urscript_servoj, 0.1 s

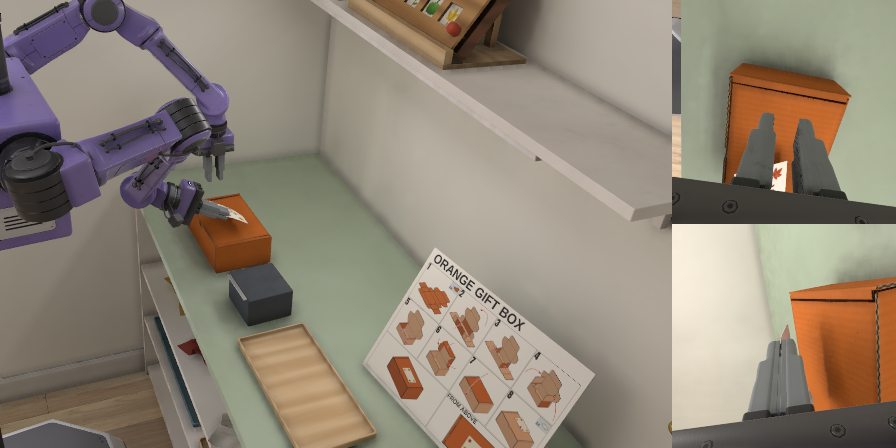R joints 100 -12 44 97 -106 -105 82, 517 13 944, 89 -21 -41, -41 2 -91, 0. L joints 127 -4 8 85 7 -48 -69, 562 172 961, 2 0 -100, 100 -7 2, 20. Torso joints 835. Base. Camera -108 -1369 1874, 49 70 -53, 85 -52 9
servoj([1.7519, -0.2117, 0.7595, 1.6977, -1.8425, -1.8374, 1.4386]) # right
rq_move(255) # right
servoj([2.2122, -0.0757, 0.1344, 1.4855, 0.1155, -0.8294, -1.2090]) # left
rq_move(201) # left
set_torso([0.835])
set_base([0.000, 0.000, 0.0000])

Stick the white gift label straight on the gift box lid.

servoj([1.5888, -0.2320, 0.7939, 1.5181, -1.9421, -1.8381, 1.3626]) # right
rq_move(254) # right
servoj([2.1488, -0.1406, 0.1821, 1.4067, 0.1026, -0.8453, -1.1175]) # left
set_torso([0.838])
set_base([0.000, 0.000, 0.0001])
